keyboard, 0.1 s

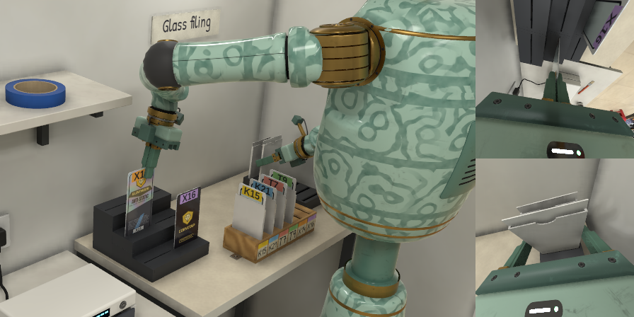R 179 777 1929, -65 55 53, 63 0 78, 93. L -147 652 1461, -17 96 -20, 78 1 -63, 1. Base. Camera 875, 4 38 93, 99 -10 0

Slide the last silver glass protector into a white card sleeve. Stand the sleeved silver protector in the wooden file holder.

R> a3 r8 s5 i1 q2 x10 L> d6 r11 w6 q2 x1
